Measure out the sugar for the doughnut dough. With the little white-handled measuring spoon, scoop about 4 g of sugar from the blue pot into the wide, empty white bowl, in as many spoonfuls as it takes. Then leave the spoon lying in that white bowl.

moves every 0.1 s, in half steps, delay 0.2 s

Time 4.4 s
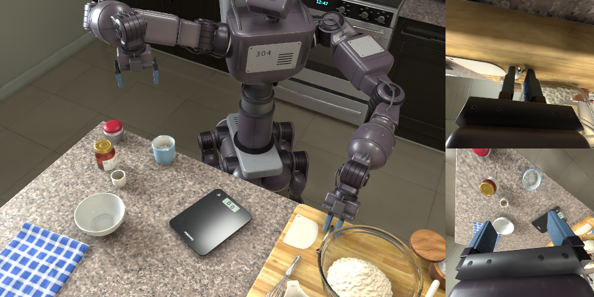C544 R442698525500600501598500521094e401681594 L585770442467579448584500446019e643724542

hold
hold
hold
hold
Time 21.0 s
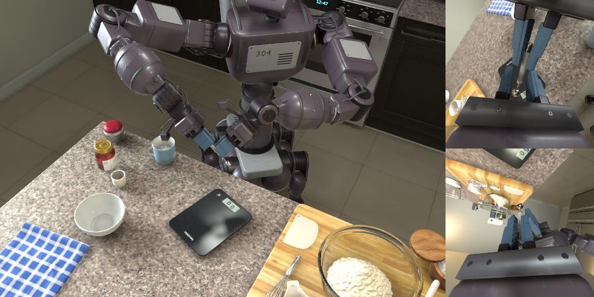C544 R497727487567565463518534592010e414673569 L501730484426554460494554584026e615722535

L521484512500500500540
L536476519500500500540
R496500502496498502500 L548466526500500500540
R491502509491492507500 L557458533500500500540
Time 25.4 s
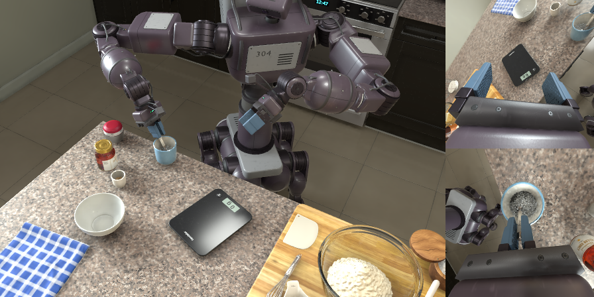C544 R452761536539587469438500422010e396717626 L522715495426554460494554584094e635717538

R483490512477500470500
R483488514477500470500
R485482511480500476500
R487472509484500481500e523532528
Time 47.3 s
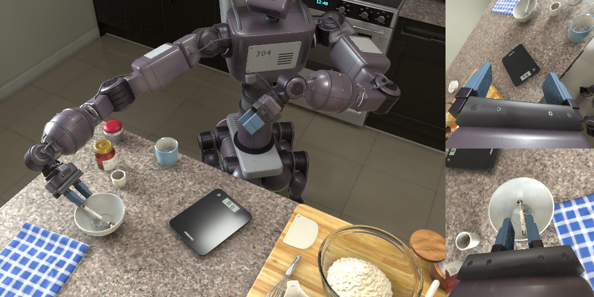C544 R405760461570562465455500411025e417728551 L522715495426554460494554584094e635717538

R481422510500500500540
R485432509500500500540
R491452507500500500537
R492470505
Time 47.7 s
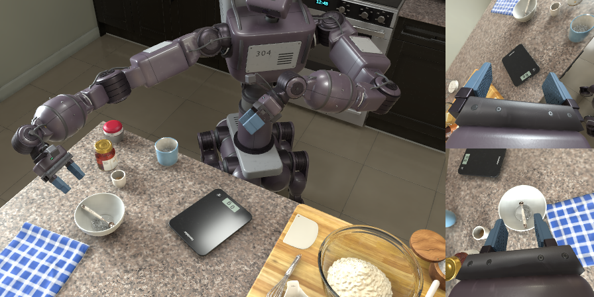C544 R400744463570562465455500411057e415720552 L522714495426554460494554584094e635717538

R496486500
hold
hold
R500500500
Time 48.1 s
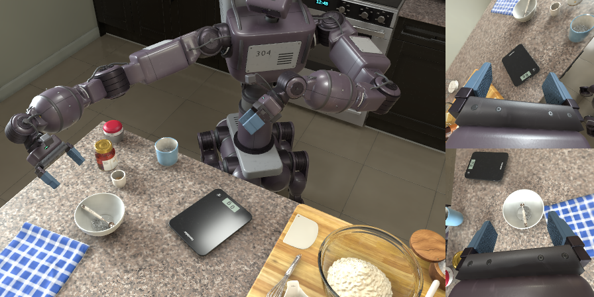C544 R398737464570563465455500411094e414716552 L522715495426554460494554584094e635717538

hold
hold
hold
hold
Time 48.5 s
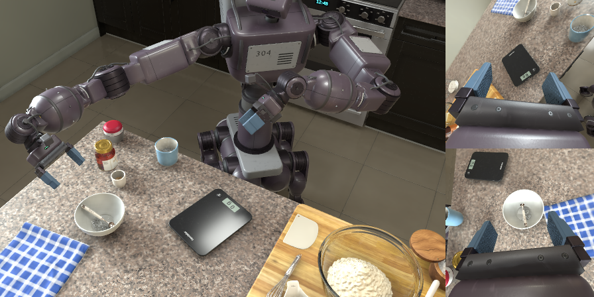C544 R398737464570563465455500411094e414716552 L522714495426554460494554584094e635717538

hold
hold
hold
hold
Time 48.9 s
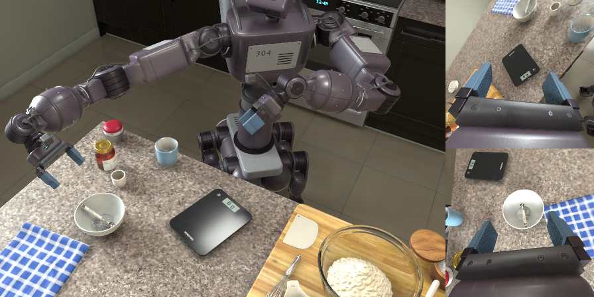C544 R398737464570563465455500411094e414716552 L522714495426554460494554584094e635717538

done
